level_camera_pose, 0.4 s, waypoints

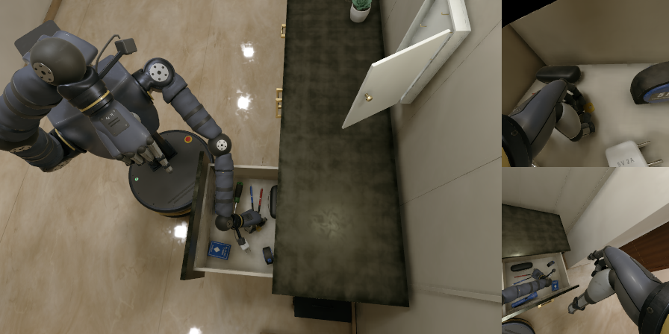R -253 523 234, 0 100 0, 65 0 -76, 72, tips 15 -12 123, 15 106 124, 6 43 74, -10 40 66, -22 39 60. L -74 1289 167, 16 96 -23, -84 1 -54, 9, tips 18 -29 107, 18 -63 108, 6 -44 65, -10 -41 57, -22 -40 52. Camera 1285, -8 94 34, 100 8 0
R437631308500600500565500424072t500500500i500500500m500500500r500500500l500500500 L481822292516596477416501446009t500500500i500500500m500500500r500500500l500500500

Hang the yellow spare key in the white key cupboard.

Rl500499500 L481820292516596478416502445000t499496498i501508496m500499498r500500499l500499499
